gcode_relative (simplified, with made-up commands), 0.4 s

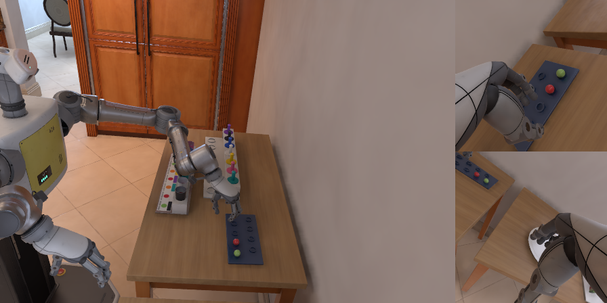R 407 -389 226, 0 0 -100, 100 0 0, 104, tips 9 -10 133, 25 112 135, 7 113 135, -11 113 131. L 738 13 95, -1 1 -100, -94 35 1, 41, tips 14 -22 134, 26 -79 135, 7 -79 135, -11 -43 71. Base. Camera 728 -884 908, 0 86 -52, 99 6 10

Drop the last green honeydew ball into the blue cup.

T2 G91 G1 X43.1 Y-78.2 Z-12.8 A0.0 B0.4 C-5.4 S40.7
